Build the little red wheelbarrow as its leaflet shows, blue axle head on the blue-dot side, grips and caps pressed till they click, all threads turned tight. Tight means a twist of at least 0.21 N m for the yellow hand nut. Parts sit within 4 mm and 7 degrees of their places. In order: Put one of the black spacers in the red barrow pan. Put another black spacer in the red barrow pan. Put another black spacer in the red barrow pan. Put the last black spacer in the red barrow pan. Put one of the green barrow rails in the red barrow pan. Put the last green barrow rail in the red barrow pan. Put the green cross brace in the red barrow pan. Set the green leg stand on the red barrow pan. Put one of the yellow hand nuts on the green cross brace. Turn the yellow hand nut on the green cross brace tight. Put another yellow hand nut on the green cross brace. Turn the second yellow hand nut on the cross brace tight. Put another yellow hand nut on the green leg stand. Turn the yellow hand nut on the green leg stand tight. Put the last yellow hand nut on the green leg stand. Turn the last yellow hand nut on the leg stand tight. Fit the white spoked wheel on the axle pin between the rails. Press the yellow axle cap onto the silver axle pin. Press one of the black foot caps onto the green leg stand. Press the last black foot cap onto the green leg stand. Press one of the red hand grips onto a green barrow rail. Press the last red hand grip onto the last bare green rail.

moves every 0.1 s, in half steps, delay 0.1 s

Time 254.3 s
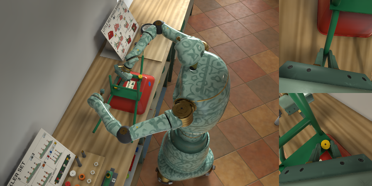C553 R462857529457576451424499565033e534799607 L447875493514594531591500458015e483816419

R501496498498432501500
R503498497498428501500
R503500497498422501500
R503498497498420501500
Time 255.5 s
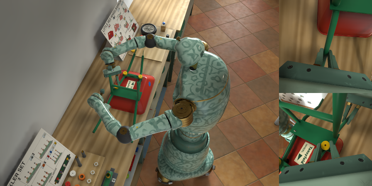C553 R462857529514576437403499478026e522806589 L447875493514594531591500458015e483816419

R501502502502576499500
R501502502502580499500e547478576
R501502504502578499500
R501502504500570500500
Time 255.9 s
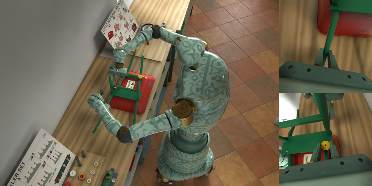C553 R462857529476576439406499535026e531802605 L447875493514594531591500458015e483816419

R501502504500562500500
R503502503502556499500
R506502505502558499500e501468496
R506504505502562499500
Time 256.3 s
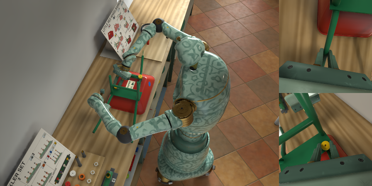C553 R461856529452575455430499571026e533793605 L447875493514594531591500458015e483816419

R506502505499566498500
R505502503499564498500
R505502503499542498500
R504502501499514498510
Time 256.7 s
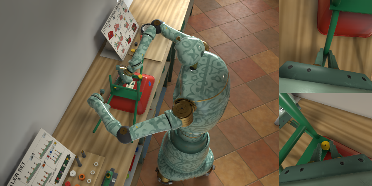C553 R461856529437575478465499594026e530793601 L447875493515594531591500458015e483816419

R506502500499478498507
R506504500499446498500
R504500499499430498500
R503498497498432501500
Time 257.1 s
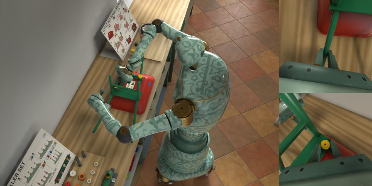C553 R462857529448576461439499579033e532793605 L447875493515594531591500458015e483816419

R501498498496440501500
R499496498498442501500
R501498498498442501500
R503498495498434501500
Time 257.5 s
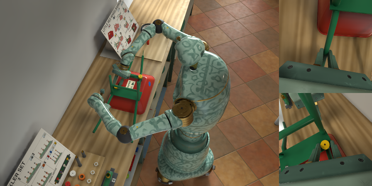C553 R462857529469576442411499546033e533799606 L447875493514594531591500458015e483816419

R503498497501426502500e473552464
R503498497501420502500
R506500498498422501500
R505500496498424501500
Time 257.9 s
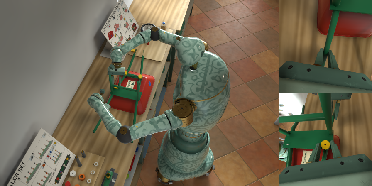C553 R462857529505576435400500492033e525806595 L447875493514594531591500458015e483816419

R504500499501428502500
R502498499502450501500
R499498498502480501467
R500502500502520501500
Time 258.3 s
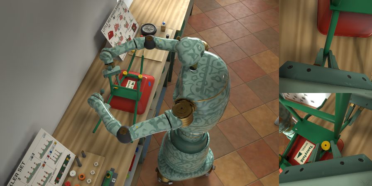C553 R463857529527576441409499458027e518806577 L447875493514594531591500458015e483816420

R501502502502552499500
R501502502502568499500
R501502502502576499500
R501502502502580499500
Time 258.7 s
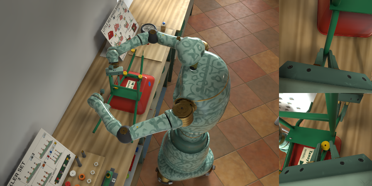C553 R462857529497576435400499503026e527806598 L447875493514594531591500458015e483816419

R501502504502580499500e544490564
R501502504502574499500
R503502503500568500500
R504502505500566500500e510468512
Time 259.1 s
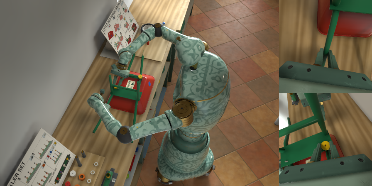C553 R461857529463575446417499555026e533802607 L447875493514594531591500458015e483816419

R506504505501568498500
R506504505501572498500
R505502503499574498500
R505502503500558500500
